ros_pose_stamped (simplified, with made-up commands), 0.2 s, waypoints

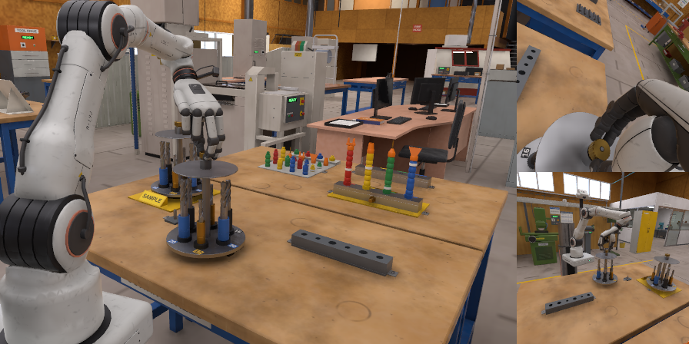R 583 -29 279, 0 -1 -100, -62 -78 1, 24, tips 15 43 175, 34 86 178, 10 89 178, -14 61 79, -31 59 72. Base. Camera -402 -498 539, 91 30 -28, 32 -95 3
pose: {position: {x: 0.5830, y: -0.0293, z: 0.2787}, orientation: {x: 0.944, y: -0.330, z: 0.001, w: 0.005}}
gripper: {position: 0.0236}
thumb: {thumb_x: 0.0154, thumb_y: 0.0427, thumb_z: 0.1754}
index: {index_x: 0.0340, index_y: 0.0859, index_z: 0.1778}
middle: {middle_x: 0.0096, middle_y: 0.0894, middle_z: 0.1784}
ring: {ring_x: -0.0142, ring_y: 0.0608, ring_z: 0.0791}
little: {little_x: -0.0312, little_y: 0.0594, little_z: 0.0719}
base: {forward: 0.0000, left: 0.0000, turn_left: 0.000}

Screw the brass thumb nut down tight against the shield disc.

pose: {position: {x: 0.5821, y: -0.0275, z: 0.2788}, orientation: {x: 0.913, y: -0.407, z: -0.004, w: 0.004}}
gripper: {position: 0.0076}
thumb: {thumb_x: 0.0261, thumb_y: 0.0722, thumb_z: 0.1659}
index: {index_x: 0.0306, index_y: 0.0700, index_z: 0.1720}
middle: {middle_x: 0.0076, middle_y: 0.0700, middle_z: 0.1703}
ring: {ring_x: -0.0147, ring_y: 0.0606, ring_z: 0.0794}
little: {little_x: -0.0306, little_y: 0.0594, little_z: 0.0720}
base: {forward: -0.0001, left: 0.0000, turn_left: 0.000}
